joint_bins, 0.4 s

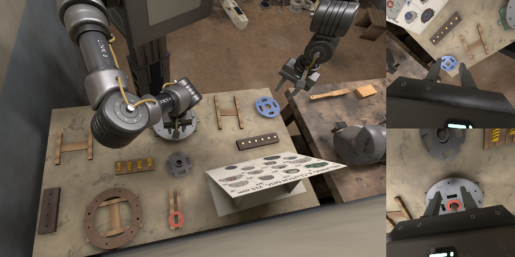R joints 83 19 -120 120 -65 -21 33, 368 -157 104, 0 0 -100, -43 -90 1, 46. L joints 110 23 -116 97 -70 16 -95, 550 199 309, 0 0 -100, -97 -22 0, 43. Torso joints 914. Base. Camera 672 -391 878, -31 34 -89, 61 79 9

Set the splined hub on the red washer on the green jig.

127 147 129 74 143 152 66 107 128 128 128 128 128 128 128 99 128 128 128 128
